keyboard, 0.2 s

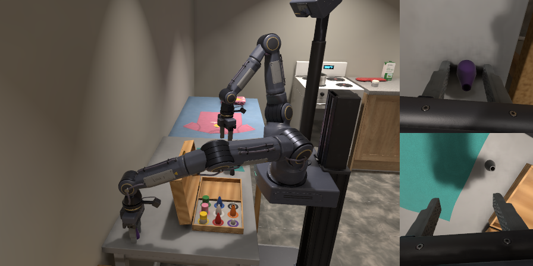R 135 604 1382, 0 100 1, 40 0 -91, 70. L -233 770 871, 1 100 0, -11 0 -99, 44. Base. Camera 783, 0 38 92, 100 0 0

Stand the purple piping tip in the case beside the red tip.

L> f1 s1 x24
